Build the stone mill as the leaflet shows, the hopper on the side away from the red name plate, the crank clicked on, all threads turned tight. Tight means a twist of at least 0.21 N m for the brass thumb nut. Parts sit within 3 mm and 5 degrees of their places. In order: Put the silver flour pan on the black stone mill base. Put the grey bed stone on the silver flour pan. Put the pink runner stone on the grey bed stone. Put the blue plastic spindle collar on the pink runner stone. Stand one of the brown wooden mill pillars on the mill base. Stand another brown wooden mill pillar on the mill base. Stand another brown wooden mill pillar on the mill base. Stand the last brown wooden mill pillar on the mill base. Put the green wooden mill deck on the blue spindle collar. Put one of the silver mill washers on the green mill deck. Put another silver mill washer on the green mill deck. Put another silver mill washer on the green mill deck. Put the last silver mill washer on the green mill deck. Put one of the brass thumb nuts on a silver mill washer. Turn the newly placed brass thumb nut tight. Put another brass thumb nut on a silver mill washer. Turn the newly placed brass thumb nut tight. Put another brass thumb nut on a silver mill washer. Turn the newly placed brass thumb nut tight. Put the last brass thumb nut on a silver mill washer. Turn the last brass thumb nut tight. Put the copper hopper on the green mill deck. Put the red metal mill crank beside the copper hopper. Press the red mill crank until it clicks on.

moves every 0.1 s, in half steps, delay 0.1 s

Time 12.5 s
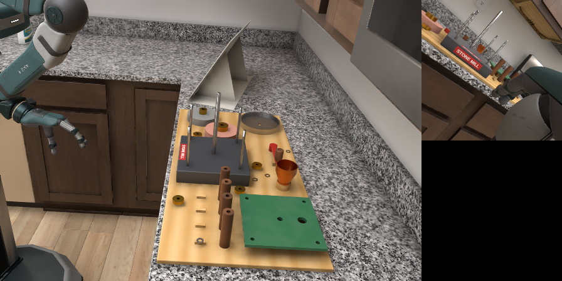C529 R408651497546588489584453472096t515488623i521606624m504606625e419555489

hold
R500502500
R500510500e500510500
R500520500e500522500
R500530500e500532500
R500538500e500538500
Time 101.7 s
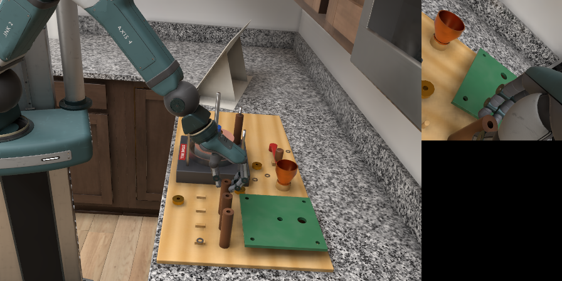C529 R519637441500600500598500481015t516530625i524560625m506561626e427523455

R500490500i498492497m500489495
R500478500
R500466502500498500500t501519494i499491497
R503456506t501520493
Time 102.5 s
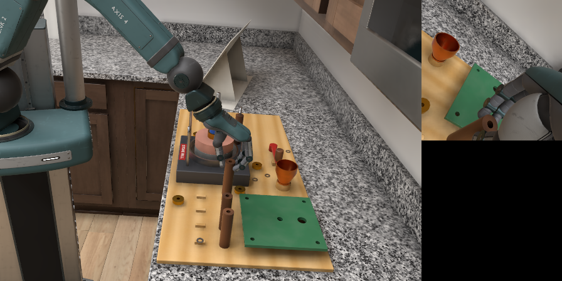C529 R520622445500600500599500484015t516531625i525560625m507561626e420519458

R522414567500486500500m499487494
R523414569500486500500
R523414571502488500500
R523416571502488500500
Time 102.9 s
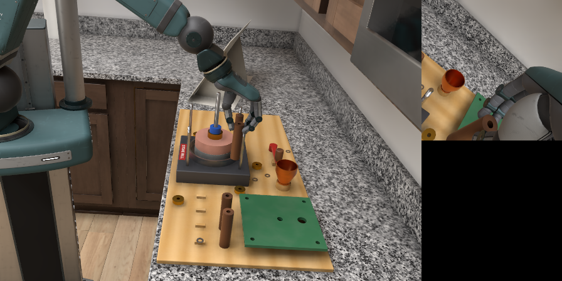C529 R525603458500600499600500494015t516531625i525560625m507561626e414516462

R520430568500488500500
R518448562500488500500
R516482550500490500500
R512512539500494500500
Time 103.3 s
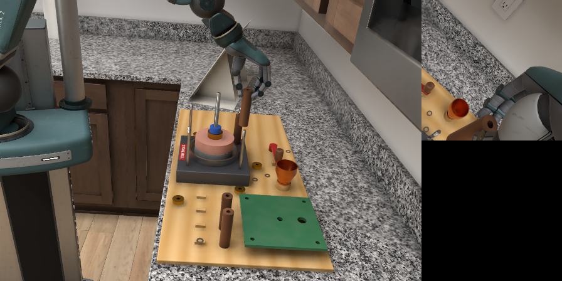C529 R529589472500600500600500503015t516531625i525560625m507561626e414516465

R507524521
R501522510
R499512504500500500500
hold
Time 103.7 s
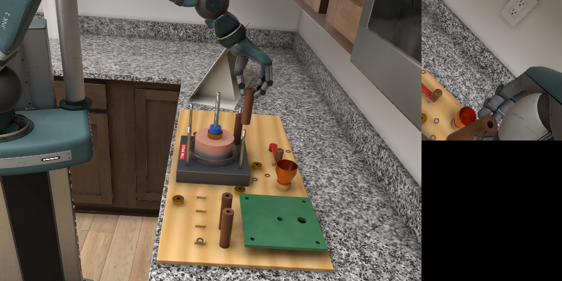C529 R531592477500600500600500506015t516531625i525560625m507561626e417517466

R500500500t502521493
hold
hold
R500504500500498498500
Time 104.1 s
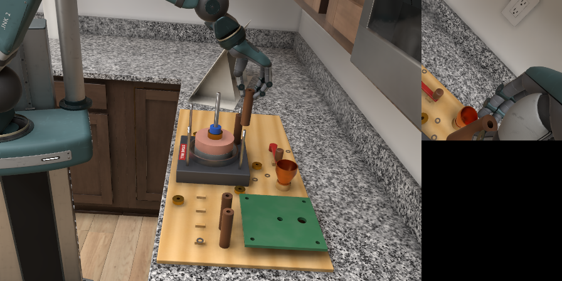C529 R531592477500600500600500506015t516531625i525560625m507561626e417517466

R500508500498496498500
R498508498498496498500
R498508498498496498500
R498508498498496498500
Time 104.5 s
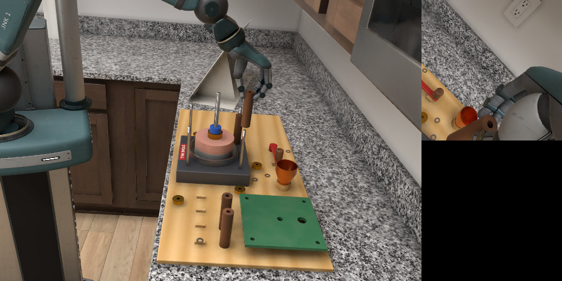C529 R531594477501600499600499508015t516531625i525560625m507561626e417517466

R500508500
R500504500498498500500
hold
hold
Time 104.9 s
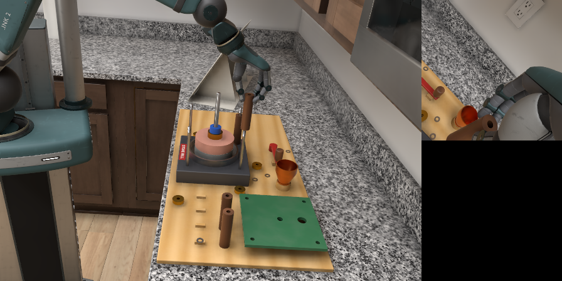C529 R531595477501600497599499510015t516531625i525560625m507561626e417517466

R498504500
R498510500502502500500
R500512500
R500510498500500500500
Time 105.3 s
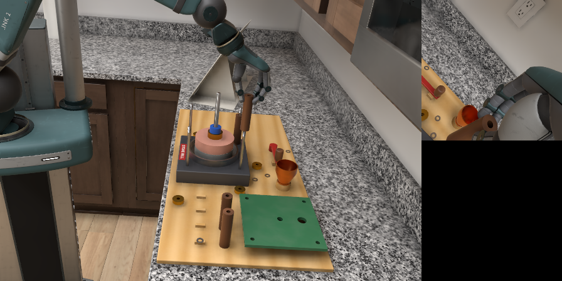C529 R530596477501600498599499510015t516531625i525560625m507561626e417517466

hold
hold
hold
R500514500
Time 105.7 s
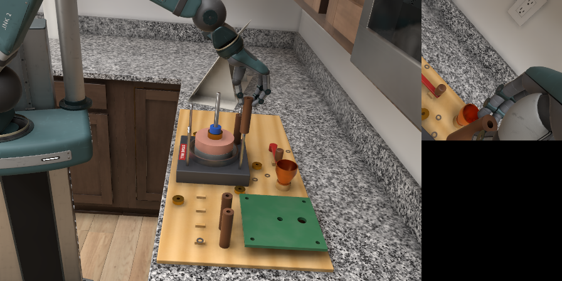C529 R530598477501600497599499510015t516531625i525560625m507561626e418517466

R500530500
R500554500
R500570500
R498580500
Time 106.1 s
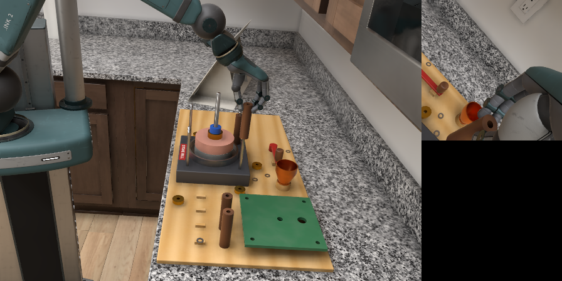C529 R531604477501600497599499510015t516531625i525560625m507561626e420518466

R498580500
R500572500
R500560500
R498544500
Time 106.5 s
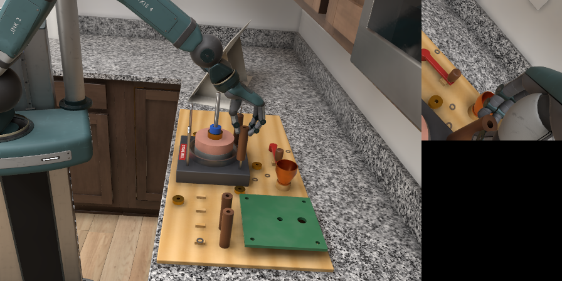C529 R531620477501600497599499510015t516531625i525560625m507561626e426522467

R498526500
R500512500
hold
hold
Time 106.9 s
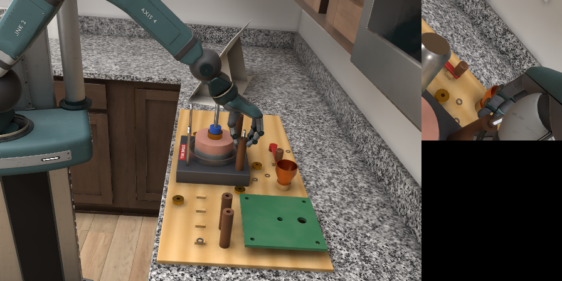C529 R530627477501600498599499510015t516531625i525560625m507561626e429524467

Rt501516495i498493498m499490495
Rt500505499i499498500m500496499
Rt500499500i500501500m500501500
Rt500497500i500503500m500503500
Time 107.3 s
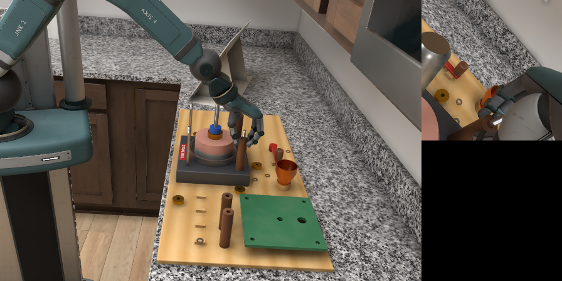C529 R531627477501600498599499510016t516530625i524560626m507561626e429524467

Rt500496500i500505500m500505500
Rt500491499i500512499m500511499
Rt500494500i500509500m500509500
Rm500505500
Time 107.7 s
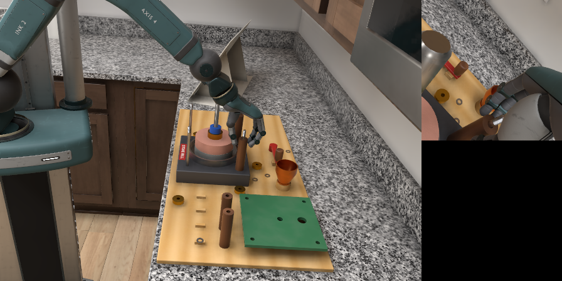C529 R531627477501600497599499510030t516523624i524568625m507569626e429524467

Rt499500500
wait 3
R498496500
R498486500
R500472498
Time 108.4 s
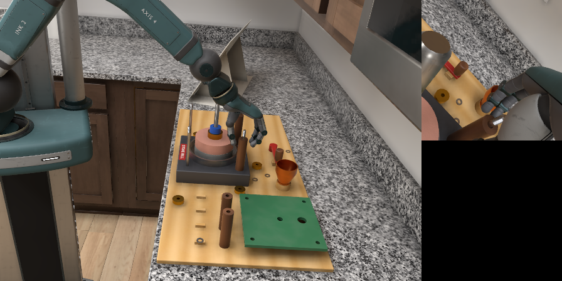C529 R530626477501600498599499510035t515522624i524572626m507572626e429524467

R499452490500502500500
R492442477500506500500
R482456448500512500500
R474482423500516502500
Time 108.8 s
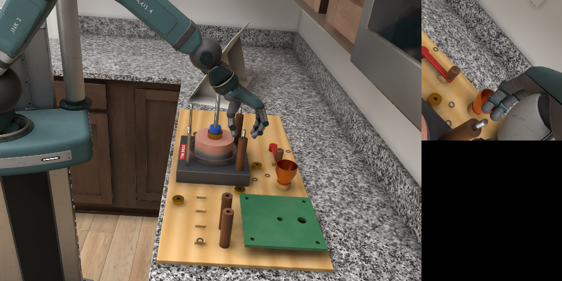C529 R530618475502600498600499508035t515522624i524572626m507572626e424521466

R472506407502520502500
R471520403502522502500
R469528400500522500500
R469528400500522500500
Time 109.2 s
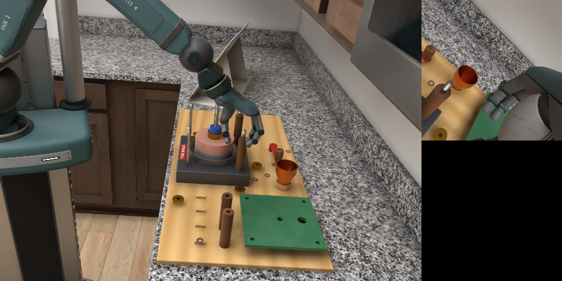C529 R524617458501600499600499495035t515522624i524572626m507572626e420519461

R471528403500522500500
R472526411500520502500
R476522423500516502500
R481518438500514500500
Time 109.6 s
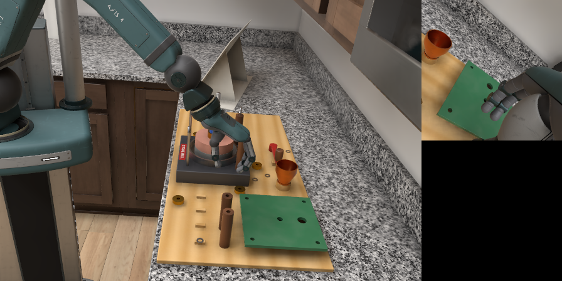C529 R518623439500600500598500479035t515522624i524572626m507572626e419519456

R487512457500510500500
R492506473
R496502484
hold
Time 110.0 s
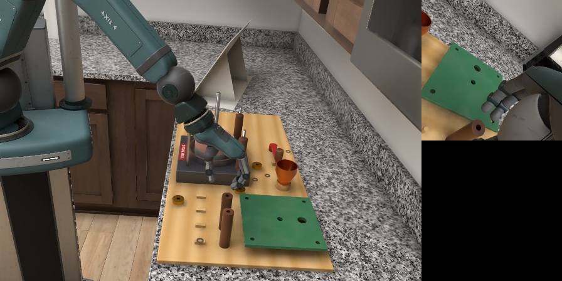C529 R516626429500600500596500472035t515522624i524572626m507572626e420519453

hold
hold
R508512497
R514526496500502500500
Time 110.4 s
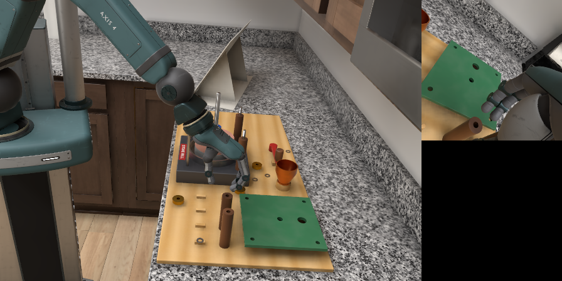C529 R515626428500600500596500472035t515522624i524572626m507572626e420519453

R517538495
R514542496
R508536497500500498500
R502526500
